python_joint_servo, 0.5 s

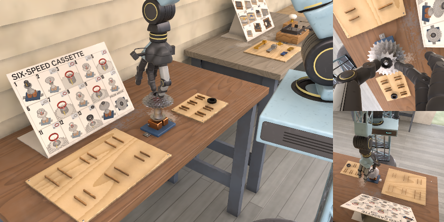R joints -15 24 -12 124 14 32 23, 585 48 157, 2 5 -100, 85 -53 -1, 32, tips 0 -31 175, 30 94 176, 0 24 177, -30 95 176. Torso joints 549. Camera 19 995 693, 42 -76 -50, -87 -49 0
arm.servo_j([-0.254, 0.421, -0.216, 2.168, 0.253, 0.555, 0.399])
arm.gripper.move(0.032)
arm.move_thumb(0.000, -0.031, 0.175)
arm.move_index(0.030, 0.094, 0.176)
arm.move_middle(0.000, 0.024, 0.177)
arm.move_ring(-0.030, 0.095, 0.176)
torso.move(0.549)

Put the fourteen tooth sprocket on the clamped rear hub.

arm.gripper.move(0.057)
arm.move_thumb(0.000, -0.044, 0.175)
arm.move_index(0.030, 0.119, 0.161)
arm.move_middle(0.000, 0.041, 0.178)
arm.move_ring(-0.030, 0.119, 0.161)
